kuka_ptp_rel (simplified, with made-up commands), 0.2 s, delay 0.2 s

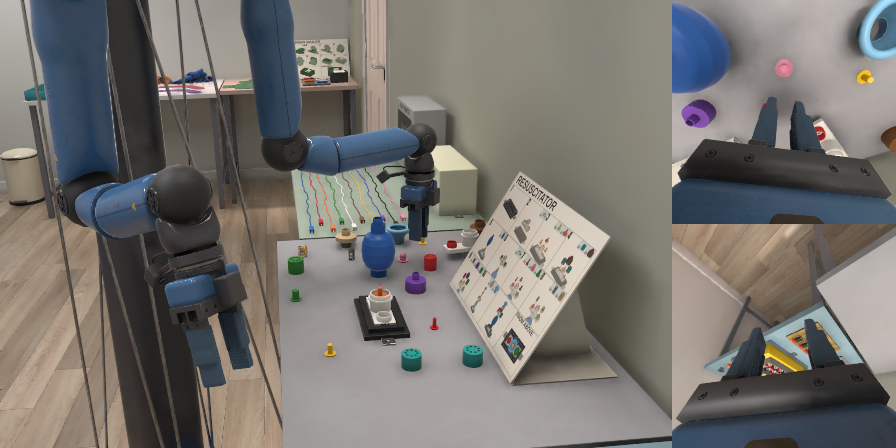R joints 15 -12 122 0 -89 -26, 415 -305 179, 34 -9 -94, -17 97 -15, 52. L joints 59 -4 97 0 -94 -57, 253 498 74, 0 -1 -100, -3 100 -1, 21. Torso joints 816. Base. Camera 963 -831 623, -55 77 -33, 82 57 -3

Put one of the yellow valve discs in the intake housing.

R: PTP_REL {A1 0.07, A2 0.00, A3 -0.01, A4 0.04, A5 0.01, A6 -0.06}
L: PTP_REL {A1 4.40, A2 4.53, A3 -6.66, A4 -0.02, A5 2.17, A6 -4.38}
